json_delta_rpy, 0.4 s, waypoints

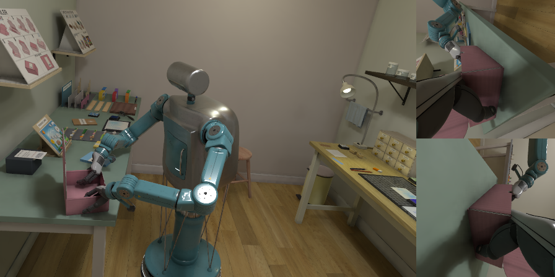R 568 -79 823, 73 -12 -67, 17 99 1, 16, tips 13 30 125, 21 60 124, 4 62 125. L 607 136 825, 73 -14 -67, 18 98 -1, 20, tips 16 -30 124, 21 -64 126, 4 -64 125. Base. Camera 912 1225 1570, -57 -74 -34, -81 56 16

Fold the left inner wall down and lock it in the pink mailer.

{"right": {"position": {"x": 2.7, "y": -2.0, "z": 5.3}, "rotation": {"roll": -0.6, "pitch": -2.1, "yaw": 0.0}, "grip": 0.14, "thumb": {"thumb_x": 0.6, "thumb_y": 1.7, "thumb_z": -0.6}, "index": {"index_x": 0.0, "index_y": 0.3, "index_z": 0.0}, "middle": {"middle_x": 0.0, "middle_y": -0.2, "middle_z": 0.0}}, "left": {"position": {"x": 1.6, "y": 0.4, "z": 4.6}, "rotation": {"roll": 0.2, "pitch": -2.5, "yaw": 0.2}, "thumb": {"thumb_x": 0.0, "thumb_y": -0.8, "thumb_z": -0.2}, "index": {"index_x": 0.0, "index_y": 0.1, "index_z": 0.0}, "middle": {"middle_x": 0.0, "middle_y": -0.1, "middle_z": 0.0}}, "base": {"forward": 0.0, "left": -0.2, "turn_left": 0.0}}
